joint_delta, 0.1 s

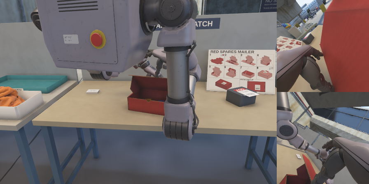R joints -6 3 122 -109 66 123, 392 -21 277, 35 61 -71, 35 62 71, 96, tips 15 -12 123, 26 105 124, 5 106 125, -16 107 121, -40 102 103. L joints 37 -5 55 -147 87 97, 571 23 94, 0 -1 -100, -8 100 -1, 96, tips 15 7 123, 26 -107 124, 5 -104 126, -16 -104 122, -39 -100 104. Torso joints 505. Base. Camera -523 -352 520, 85 38 -37, 39 -92 -4

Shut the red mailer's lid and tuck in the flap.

R505501487503498492500t500499500i500500500m500500500r500499500l500499500 L493501501506497498499t503498501i500497498m500500500r500500500l500500500 B500500500
